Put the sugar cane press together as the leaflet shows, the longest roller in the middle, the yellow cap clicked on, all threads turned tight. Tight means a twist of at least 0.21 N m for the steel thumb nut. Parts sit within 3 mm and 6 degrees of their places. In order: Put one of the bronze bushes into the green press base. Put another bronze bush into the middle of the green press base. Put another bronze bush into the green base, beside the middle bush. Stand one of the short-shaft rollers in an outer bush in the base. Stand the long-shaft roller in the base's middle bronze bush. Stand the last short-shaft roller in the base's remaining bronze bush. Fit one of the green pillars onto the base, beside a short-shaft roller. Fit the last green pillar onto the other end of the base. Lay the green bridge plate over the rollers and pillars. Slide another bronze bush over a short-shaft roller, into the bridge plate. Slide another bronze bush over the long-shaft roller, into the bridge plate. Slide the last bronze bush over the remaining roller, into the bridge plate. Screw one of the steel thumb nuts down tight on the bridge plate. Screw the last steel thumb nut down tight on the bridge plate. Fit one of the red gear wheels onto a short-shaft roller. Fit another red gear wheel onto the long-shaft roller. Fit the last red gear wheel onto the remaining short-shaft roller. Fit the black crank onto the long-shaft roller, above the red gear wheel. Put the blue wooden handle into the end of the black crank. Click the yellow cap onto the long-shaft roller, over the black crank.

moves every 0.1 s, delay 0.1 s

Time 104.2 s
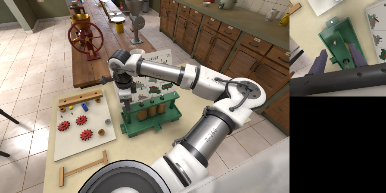C549 R479617340500600500490500599053e563561303 E478549

R451527482500514500500
R454533483500514500500
R458538485500514501500
R462542487500514501500
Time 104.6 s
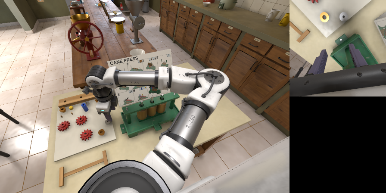C549 R459629332501600500509500600053e549564317 E478549

R466544488500513501500
R469545489501513501500e470527519
R474543491501512501500
R483535494500510500500
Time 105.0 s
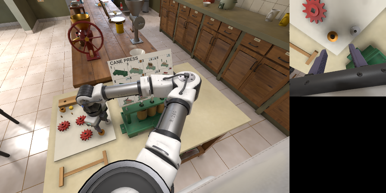C549 R445648327500600500528500596053e536573326 E478549

R491524497500506500500
R497512499
hold
hold
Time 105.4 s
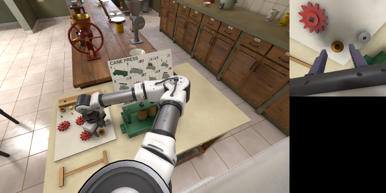C549 R442656326500600500534500594053e530580329 E478549

hold
hold
R500499500500501500500
R500500501
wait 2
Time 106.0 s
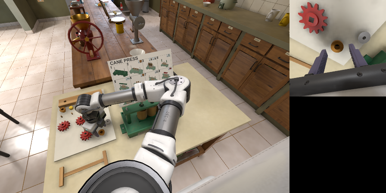C549 R442656326500600500535500594053e530580329 E478549

hold
R499506500500500500492
R499513499
R499515499
R500512499
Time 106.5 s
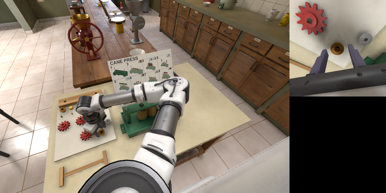C549 R442660326500600500535500594045e530581329 E478549

R500506500
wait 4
R500500500500500500460
R500500500500500500460
R500500500500500500460
hold
